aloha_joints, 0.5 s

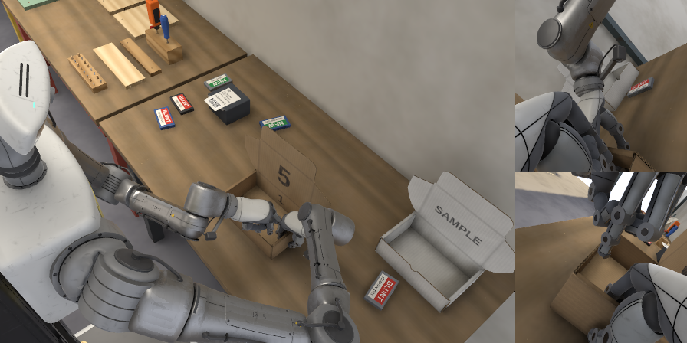R joints 47 47 -63 94 98 -53 -59, 572 -140 29, -1 7 -100, -12 99 7, 7, tips 17 42 133, 26 65 136, 6 65 136, -11 65 131. L joints 21 10 -62 110 -15 -64 38, 514 -115 112, 35 -13 -93, -73 58 -36, 0, tips 22 -47 87, 19 -50 134, 7 -47 80, -11 -43 71. Torso joints 793. Base. Camera 60 -603 1176, 41 49 -77, 79 -61 3
[0.362, 0.178, -1.078, 1.926, -0.264, -1.121, 0.655, 0.00, 0.022, -0.047, 0.087, 0.019, -0.050, 0.134, 0.007, -0.047, 0.080, -0.011, -0.043, 0.071, 0.812, 0.817, -1.107, 1.635, 1.716, -0.926, -1.022, 0.07, 0.017, 0.042, 0.133, 0.026, 0.065, 0.136, 0.006, 0.065, 0.136, -0.011, 0.065, 0.131, 0.793, 0.000, 0.000, 0.000]

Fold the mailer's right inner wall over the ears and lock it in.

[0.457, 0.477, -0.971, 2.233, 0.221, -1.273, 0.521, 0.00, 0.023, -0.047, 0.087, 0.019, -0.051, 0.135, 0.007, -0.048, 0.081, -0.011, -0.043, 0.071, 0.853, 0.878, -1.102, 1.735, 1.718, -0.930, -0.932, 0.17, 0.016, 0.036, 0.134, 0.025, 0.067, 0.135, 0.006, 0.067, 0.135, -0.011, 0.067, 0.131, 0.794, 0.000, 0.000, 0.000]
